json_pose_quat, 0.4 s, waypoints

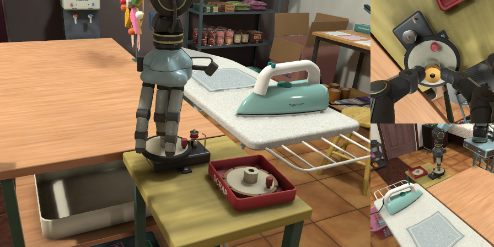R 637 155 96, 1 0 -100, -43 -90 0, 20, tips 0 -22 175, 30 95 176, 0 21 177, -30 96 176. Camera 497 -562 432, 22 88 -41, 97 -23 4
{"arm": {"position": [0.637, 0.155, 0.096], "rotation": [0.000, 0.976, -0.219, 0.004], "gripper": 0.020, "thumb": [0.000, -0.022, 0.175], "index": [0.030, 0.095, 0.176], "middle": [0.000, 0.021, 0.177], "ring": [-0.030, 0.096, 0.176]}}

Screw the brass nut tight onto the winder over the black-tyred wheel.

{"arm": {"position": [0.636, 0.154, 0.097], "rotation": [0.000, 0.945, -0.327, 0.003], "gripper": 0.005, "thumb": [0.000, 0.006, 0.161], "middle": [0.000, -0.021, 0.154]}}
